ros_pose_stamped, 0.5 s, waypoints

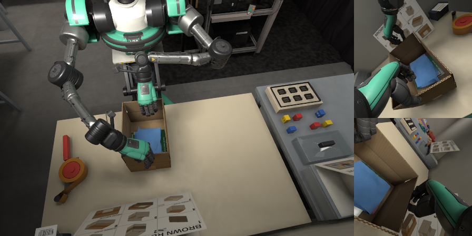R 657 -24 983, 24 -2 -97, 7 100 0, 10, tips 15 35 124, 21 60 126, 4 59 125, -12 60 121, -27 62 110. L 421 9 977, -4 1 -100, -100 5 4, 48, tips 12 -6 125, 21 -69 126, 4 -70 125, -13 -70 121, -27 -72 109. Base. Camera 924 59 1711, -50 9 -86, 17 98 0
right_pose: {position: {x: 0.6572, y: -0.0239, z: 0.9834}, orientation: {x: 0.035, y: 0.992, z: -0.005, w: 0.121}}
right_gripper: {position: 0.0097}
right_thumb: {thumb_x: 0.0152, thumb_y: 0.0347, thumb_z: 0.1242}
right_index: {index_x: 0.0208, index_y: 0.0601, index_z: 0.1262}
right_middle: {middle_x: 0.0040, middle_y: 0.0589, middle_z: 0.1252}
right_ring: {ring_x: -0.0121, ring_y: 0.0596, ring_z: 0.1211}
right_little: {little_x: -0.0272, little_y: 0.0618, little_z: 0.1096}
left_pose: {position: {x: 0.4212, y: 0.0089, z: 0.9765}, orientation: {x: 0.690, y: -0.723, z: -0.018, w: 0.013}}
left_gripper: {position: 0.0483}
left_thumb: {thumb_x: 0.0123, thumb_y: -0.0062, thumb_z: 0.1247}
left_index: {index_x: 0.0209, index_y: -0.0694, index_z: 0.1258}
left_middle: {middle_x: 0.0040, middle_y: -0.0696, middle_z: 0.1249}
left_ring: {ring_x: -0.0126, ring_y: -0.0701, ring_z: 0.1214}
left_little: {little_x: -0.0272, little_y: -0.0718, little_z: 0.1093}
base: {forward: 0.0000, left: 0.0000, turn_left: 0.000}

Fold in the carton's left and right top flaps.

right_pose: {position: {x: 0.6566, y: -0.0195, z: 0.9820}, orientation: {x: -0.010, y: 0.989, z: -0.001, w: 0.146}}
right_gripper: {position: 0.0074}
right_thumb: {thumb_x: 0.0155, thumb_y: 0.0352, thumb_z: 0.1242}
right_index: {index_x: 0.0228, index_y: 0.0586, index_z: 0.1255}
right_middle: {middle_x: 0.0041, middle_y: 0.0581, middle_z: 0.1249}
right_ring: {ring_x: -0.0121, ring_y: 0.0586, ring_z: 0.1211}
right_little: {little_x: -0.0272, little_y: 0.0608, little_z: 0.1096}
left_pose: {position: {x: 0.4154, y: 0.0108, z: 0.9764}, orientation: {x: 0.703, y: -0.711, z: -0.002, w: 0.000}}
left_gripper: {position: 0.0000}
left_thumb: {thumb_x: 0.0165, thumb_y: -0.0543, thumb_z: 0.1130}
left_ring: {ring_x: -0.0126, ring_y: -0.0697, ring_z: 0.1213}
left_little: {little_x: -0.0272, little_y: -0.0719, little_z: 0.1093}
base: {forward: 0.0001, left: -0.0001, turn_left: 0.000}
